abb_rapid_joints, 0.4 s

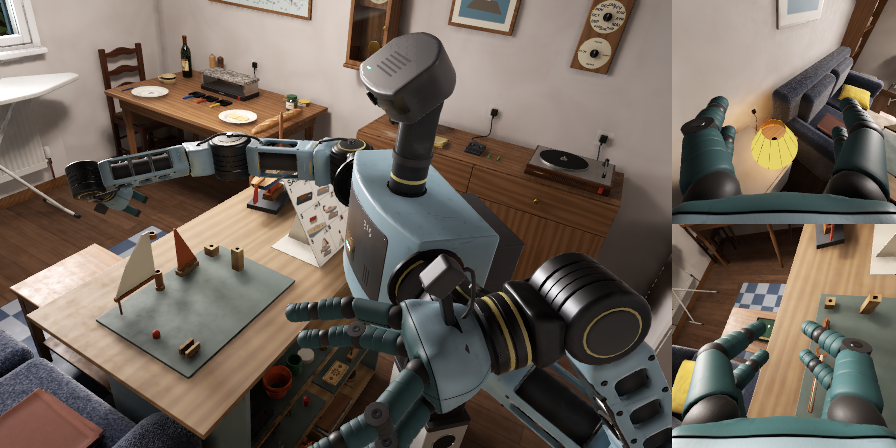R joints 84 33 -89 46 -136 108 43, 570 -479 292, -22 -72 -65, -84 48 -25, 35, tips 19 -26 131, 19 26 131, -19 26 131, -19 -26 131. L joints 116 127 -51 134 -65 72 -79, 307 408 617, 94 -10 -33, -9 -100 2, 112, tips 19 66 131, 19 -66 131, -19 -66 131, -19 66 131. Torso joints 900. Base. Camera 379 639 924, -26 -80 -54, -96 26 8
T_ROB_R: MoveAbsJ [84.0,32.7,-88.5,45.6,-136.3,108.4,43.5], vmax, fine, tool0;
T_ROB_R: g_MoveTo 35.3;
T_ROB_R: Set_thumb [18.7,-25.8,131.0];
T_ROB_R: Set_index [18.6,25.7,131.3];
T_ROB_R: Set_middle [-18.6,25.7,131.2];
T_ROB_R: Set_ring [-18.6,-25.7,131.2];
T_ROB_L: MoveAbsJ [116.5,127.5,-51.0,133.9,-65.0,72.4,-79.4], vmax, fine, tool0;
T_ROB_L: g_MoveTo 111.7;
T_ROB_L: Set_thumb [18.6,66.1,131.0];
T_ROB_L: Set_index [18.6,-66.1,131.0];
T_ROB_L: Set_middle [-18.6,-66.1,131.0];
T_ROB_L: Set_ring [-18.6,66.1,131.0];
Set_torso [900.0];
Set_base [0.0,0.0,0.0];

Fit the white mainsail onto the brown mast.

T_ROB_R: MoveAbsJ [77.1,21.7,-88.4,41.7,-135.5,107.9,54.2], vmax, fine, tool0;
T_ROB_R: g_MoveTo 35.0;
T_ROB_R: Set_thumb [18.8,-25.9,130.9];
T_ROB_R: Set_index [18.6,25.0,131.3];
T_ROB_R: Set_middle [-18.6,25.0,131.1];
T_ROB_R: Set_ring [-18.6,-25.9,131.2];
T_ROB_L: MoveAbsJ [116.6,127.5,-51.0,134.0,-64.9,72.5,-79.4], vmax, fine, tool0;
